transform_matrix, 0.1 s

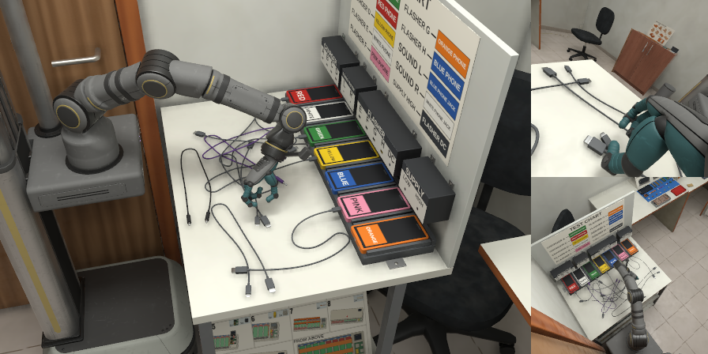R 449 -284 847, 5 -30 -95, -98 -22 2, 13, tips 14 22 90, 14 58 92, 5 37 62. Base. Camera 255 -1233 1760, 16 74 -65, 97 -22 -1
matrix: 0.215 -0.976 0.048 0.449 -0.928 -0.219 -0.302 -0.284 0.305 0.020 -0.952 0.847; gripper: 0.013; thumb: 0.014 0.022 0.090; index: 0.014 0.058 0.092; middle: 0.005 0.037 0.062
base: 0.000 0.000 0.000

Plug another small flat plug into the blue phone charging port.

matrix: 0.385 -0.919 0.088 0.454 -0.895 -0.395 -0.207 -0.298 0.225 0.001 -0.974 0.827; gripper: 0.012
